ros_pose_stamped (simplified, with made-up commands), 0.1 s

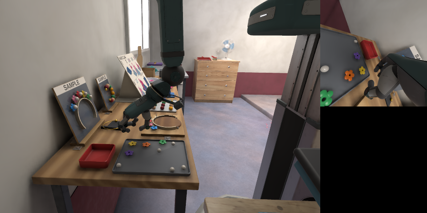R 516 143 40, 18 -17 -97, 83 56 6, 18, tips 17 24 106, 17 70 108, 6 43 74. Base. Camera 340 659 327, 15 -93 -34, -99 -17 1
pose: {position: {x: 0.5155, y: 0.1435, z: 0.0398}, orientation: {x: 0.470, y: 0.874, z: -0.031, w: 0.122}}
gripper: {position: 0.0176}
thumb: {thumb_x: 0.0170, thumb_y: 0.0241, thumb_z: 0.1061}
index: {index_x: 0.0168, index_y: 0.0703, index_z: 0.1080}
middle: {middle_x: 0.0061, middle_y: 0.0431, middle_z: 0.0740}
base: {forward: 0.0000, left: 0.0000, turn_left: 0.000}

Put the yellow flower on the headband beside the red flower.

pose: {position: {x: 0.5176, y: 0.1680, z: 0.0357}, orientation: {x: 0.451, y: 0.884, z: -0.029, w: 0.122}}
gripper: {position: 0.0175}
thumb: {thumb_x: 0.0169, thumb_y: 0.0243, thumb_z: 0.1061}
index: {index_x: 0.0168, index_y: 0.0704, index_z: 0.1079}
middle: {middle_x: 0.0062, middle_y: 0.0432, middle_z: 0.0736}
base: {forward: -0.0002, left: 0.0000, turn_left: 0.000}
